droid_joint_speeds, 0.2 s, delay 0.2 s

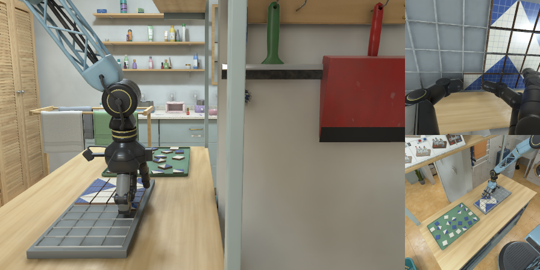R joints 20 59 22 92 -21 34 -88, 768 -31 33, -2 12 -99, -12 98 12, 37, tips 0 -31 157, 30 111 168, 0 30 161, -30 111 167. Torso joints 665. Camera 1041 -839 364, -10 98 -18, 99 10 0

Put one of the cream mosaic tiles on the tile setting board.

[-0.12, -0.12, -0.01, 0.05, 0.05, 0.03, 0.16, 0.75, 0.000, 0.000, 0.000, 0.000, 0.008, -0.007, 0.000, 0.000, 0.000, 0.000, 0.007, -0.004, 0.000]
